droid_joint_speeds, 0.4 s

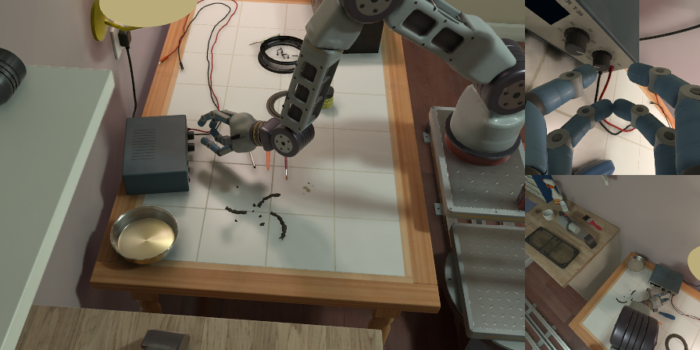R joints -14 49 119 45 -58 12, 954 6 77, 82 -41 -40, 17 -49 86, 26, tips 18 -21 147, 18 21 147, -18 7 145, -18 -7 145. Torso joints 357. Base. Camera 753 1064 1088, 4 -67 -74, -100 -8 1

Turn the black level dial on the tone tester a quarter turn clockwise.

[0.03, 0.12, -0.11, -0.01, -0.04, -0.04, 0.79, 0.000, 0.000, 0.000, 0.000, 0.000, 0.000, 0.000, 0.000, 0.000, 0.000, 0.000, 0.000, 0.000, 0.000, 0.000, 0.000]
